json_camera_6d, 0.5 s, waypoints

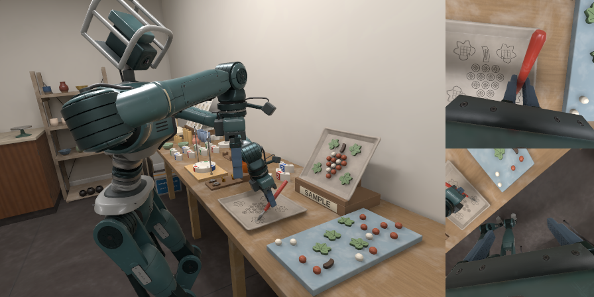R 34 39 647, 8 96 27, 0 27 -96, 110. L 178 194 955, 40 86 33, 26 23 -94, 13. Base. Camera 528, -8 -96 -27
{"right": {"position": [0.034, 0.039, 0.647], "rotation": [0.997, -0.078, -0.023, -0.001, 0.273, -0.962], "gripper": 0.110}, "left": {"position": [0.178, 0.194, 0.955], "rotation": [0.880, -0.456, 0.134, 0.264, 0.235, -0.936], "gripper": 0.013}, "base": [0.000, 0.000, 0.000]}

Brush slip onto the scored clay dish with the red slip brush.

{"right": {"position": [0.034, 0.038, 0.647], "rotation": [0.997, -0.078, -0.023, -0.001, 0.273, -0.962], "gripper": 0.110}, "left": {"position": [0.210, 0.176, 0.967], "rotation": [0.879, -0.460, 0.127, 0.260, 0.239, -0.936], "gripper": 0.000}, "base": [0.000, 0.000, 0.000]}
